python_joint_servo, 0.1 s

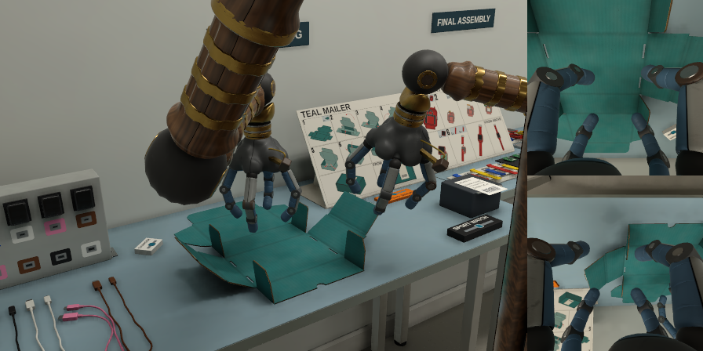R joints 88 37 -128 131 16 -92 7, 469 -156 177, 31 4 -95, 66 71 25, 97, tips 0 -64 179, 54 0 179, 0 53 179, -52 0 179. L joints 30 33 -73 90 32 -99 1, 630 55 126, 0 0 -100, -71 70 0, 102, tips 0 66 179, 55 0 179, 0 -56 179, -54 0 179. Torso joints 571. Base. Camera -293 558 590, 82 -46 -34, -50 -87 -4
right.servo_j([1.529, 0.644, -2.227, 2.294, 0.281, -1.601, 0.121])
right.gripper.move(0.097)
right.move_thumb(0.000, -0.064, 0.179)
right.move_index(0.054, 0.000, 0.179)
right.move_middle(0.000, 0.053, 0.179)
right.move_ring(-0.052, 0.000, 0.179)
left.servo_j([0.528, 0.575, -1.274, 1.570, 0.551, -1.722, 0.012])
left.gripper.move(0.102)
left.move_thumb(0.000, 0.066, 0.179)
left.move_index(0.055, 0.000, 0.179)
left.move_middle(0.000, -0.056, 0.179)
left.move_ring(-0.054, 0.000, 0.179)
torso.move(0.571)
base.move(0.000, 0.000, 0.000)

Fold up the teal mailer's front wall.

right.servo_j([1.543, 0.640, -2.256, 2.289, 0.250, -1.581, 0.125])
right.gripper.move(0.077)
right.move_thumb(0.000, -0.052, 0.179)
right.move_index(0.042, 0.000, 0.179)
right.move_middle(0.000, 0.041, 0.179)
right.move_ring(-0.040, 0.000, 0.179)
left.servo_j([0.512, 0.580, -1.272, 1.557, 0.549, -1.721, 0.019])
left.gripper.move(0.087)
left.move_thumb(0.000, 0.054, 0.179)
left.move_index(0.050, 0.000, 0.179)
left.move_middle(0.000, -0.050, 0.179)
left.move_ring(-0.049, 0.000, 0.179)
